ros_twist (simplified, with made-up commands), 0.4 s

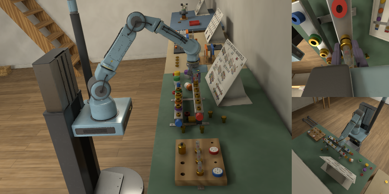R 577 108 959, -1 1 -100, 100 0 -1, 26. Base. Camera 538 -1337 1591, -15 89 -44, 99 11 -11

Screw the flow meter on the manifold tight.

twist: {linear: {x: 0.013, y: 0.024, z: -0.003}, angular: {x: -0.03, y: -0.01, z: -2.21}}
gripper: {position: 0.000}
cmd_vel: {linear: {x: 0.000, y: 0.000}, angular: {z: 0.000}}
